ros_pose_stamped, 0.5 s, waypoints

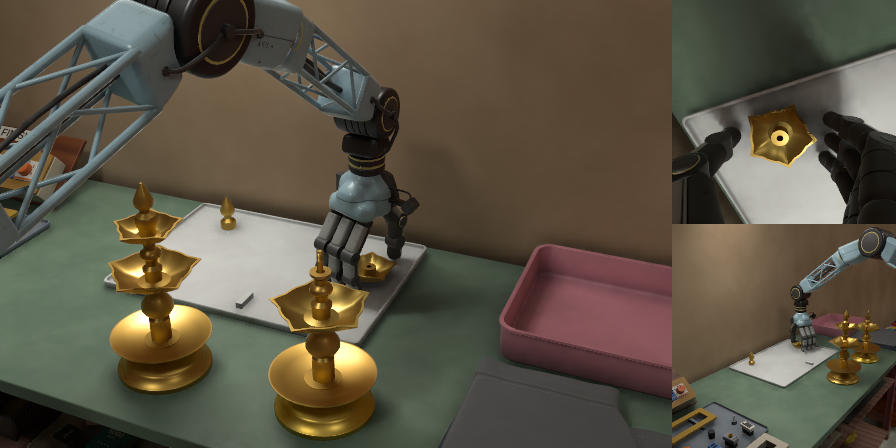R 884 220 34, 0 0 -100, -99 -11 0, 113, tips 0 -71 176, 30 59 178, 0 66 178, -30 62 178. Base. Camera 47 -746 780, 55 69 -46, 78 -63 -2
pose: {position: {x: 0.8845, y: 0.2202, z: 0.0337}, orientation: {x: 0.744, y: -0.668, z: -0.001, w: 0.001}}
gripper: {position: 0.1134}
thumb: {thumb_x: 0.0000, thumb_y: -0.0706, thumb_z: 0.1759}
index: {index_x: 0.0303, index_y: 0.0591, index_z: 0.1776}
middle: {middle_x: 0.0000, middle_y: 0.0661, middle_z: 0.1781}
ring: {ring_x: -0.0303, ring_y: 0.0623, ring_z: 0.1779}
base: {forward: 0.0000, left: 0.0000, turn_left: 0.000}

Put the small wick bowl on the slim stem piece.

pose: {position: {x: 0.8840, y: 0.2195, z: 0.0324}, orientation: {x: 0.747, y: -0.665, z: -0.001, w: 0.001}}
gripper: {position: 0.0962}
thumb: {thumb_x: 0.0000, thumb_y: -0.0617, thumb_z: 0.1759}
index: {index_x: 0.0303, index_y: 0.0478, index_z: 0.1776}
middle: {middle_x: 0.0000, middle_y: 0.0569, middle_z: 0.1781}
ring: {ring_x: -0.0303, ring_y: 0.0530, ring_z: 0.1778}
